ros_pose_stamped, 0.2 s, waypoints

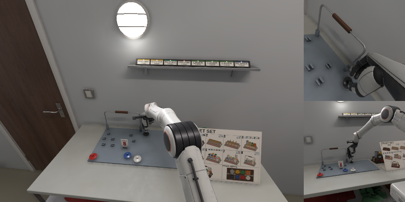R 825 280 81, -1 0 -100, 96 30 -1, 20, tips 22 46 177, 34 87 178, 9 87 177, -14 57 94, -30 56 84. Base. Camera 33 165 785, 87 7 -49, 8 -100 0
pose: {position: {x: 0.8252, y: 0.2800, z: 0.0814}, orientation: {x: -0.594, y: -0.805, z: 0.003, w: 0.003}}
gripper: {position: 0.0200}
thumb: {thumb_x: 0.0218, thumb_y: 0.0457, thumb_z: 0.1767}
index: {index_x: 0.0336, index_y: 0.0870, index_z: 0.1778}
middle: {middle_x: 0.0090, middle_y: 0.0871, middle_z: 0.1775}
ring: {ring_x: -0.0140, ring_y: 0.0570, ring_z: 0.0937}
little: {little_x: -0.0300, little_y: 0.0558, little_z: 0.0845}
base: {forward: 0.0000, left: 0.0000, turn_left: 0.000}

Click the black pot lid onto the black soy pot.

pose: {position: {x: 0.8309, y: 0.2804, z: 0.0648}, orientation: {x: -0.594, y: -0.805, z: 0.004, w: 0.004}}
gripper: {position: 0.0201}
thumb: {thumb_x: 0.0219, thumb_y: 0.0460, thumb_z: 0.1767}
ring: {ring_x: -0.0141, ring_y: 0.0570, ring_z: 0.0934}
little: {little_x: -0.0300, little_y: 0.0559, little_z: 0.0844}
base: {forward: 0.0000, left: 0.0001, turn_left: 0.000}
